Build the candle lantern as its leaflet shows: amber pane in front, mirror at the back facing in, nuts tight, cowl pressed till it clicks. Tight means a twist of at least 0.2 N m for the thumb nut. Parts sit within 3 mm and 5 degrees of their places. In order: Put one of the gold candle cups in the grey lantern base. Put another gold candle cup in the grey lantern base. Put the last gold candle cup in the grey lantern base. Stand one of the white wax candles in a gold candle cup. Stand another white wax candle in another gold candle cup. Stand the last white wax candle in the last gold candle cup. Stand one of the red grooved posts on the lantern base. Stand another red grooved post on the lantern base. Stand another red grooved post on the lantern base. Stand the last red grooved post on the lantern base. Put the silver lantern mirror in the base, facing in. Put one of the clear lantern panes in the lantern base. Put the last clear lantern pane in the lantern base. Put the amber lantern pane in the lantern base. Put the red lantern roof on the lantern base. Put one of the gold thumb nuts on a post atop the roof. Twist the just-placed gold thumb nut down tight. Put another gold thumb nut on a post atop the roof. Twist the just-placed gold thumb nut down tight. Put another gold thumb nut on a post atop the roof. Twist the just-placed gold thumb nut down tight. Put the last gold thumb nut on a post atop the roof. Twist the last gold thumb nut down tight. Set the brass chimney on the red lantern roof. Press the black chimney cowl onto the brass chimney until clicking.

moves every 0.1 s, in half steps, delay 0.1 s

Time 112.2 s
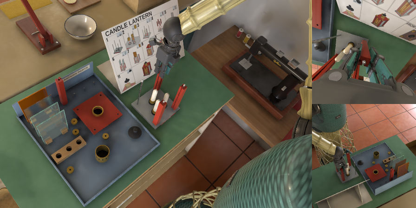C558 R542727426500600500571500571022e630587433

hold
hold
R500500500
hold
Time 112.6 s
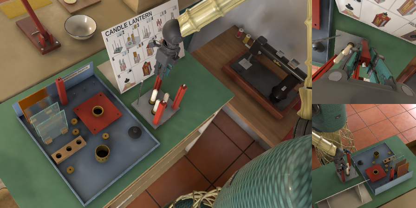C558 R542728426500600500571500571022e629587434

hold
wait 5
R500498500500500500511
R500500500
hold
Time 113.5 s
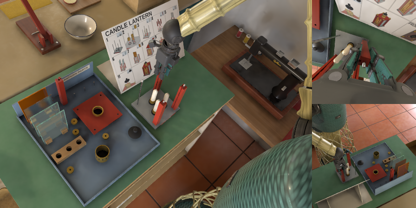C558 R542728426500600500571500571027e629587434

hold
hold
R499484498
R498460500
R496436499500498500500e532480487
